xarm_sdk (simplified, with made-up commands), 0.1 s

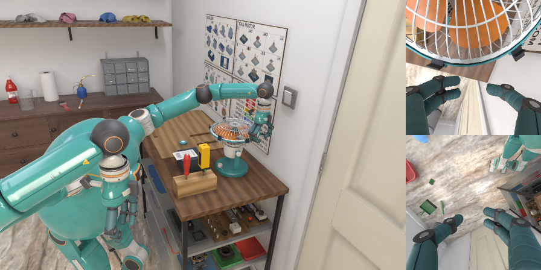R 361 -362 331, 1 0 -100, -17 99 -1, 36, tips 0 -27 145, 12 26 147, -12 26 146. L 591 410 231, 5 1 -100, 58 82 3, 40, tips 0 29 129, 12 -29 131, -12 -28 130. Base. Camera 675 -779 821, -26 86 -44, 95 31 3
right.set_servo_cartesian([360.7, -362.1, 331.0, -179.7, 0.5, -170.2])
right.set_gripper_position(240)
right.move_thumb(0.0, -27.0, 145.1)
right.move_index(11.5, 25.7, 146.6)
right.move_middle(-11.5, 25.8, 146.4)
left.set_servo_cartesian([591.4, 409.5, 230.9, 178.1, 2.1, 144.6])
left.set_gripper_position(272)
left.move_thumb(0.0, 29.3, 129.1)
left.move_index(11.5, -28.5, 130.7)
left.move_middle(-11.5, -27.8, 130.4)
base.move(0.0, 0.0, 0.0)

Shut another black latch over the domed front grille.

right.set_servo_cartesian([360.6, -362.0, 331.1, -179.7, 0.5, -170.2])
right.move_index(11.5, 25.4, 145.9)
right.move_middle(-11.5, 25.5, 146.3)
left.set_servo_cartesian([600.8, 430.8, 233.9, 177.0, 3.8, 153.5])
left.set_gripper_position(270)
left.move_thumb(0.0, 29.7, 129.8)
left.move_index(11.5, -28.1, 130.3)
left.move_middle(-11.5, -27.3, 130.5)
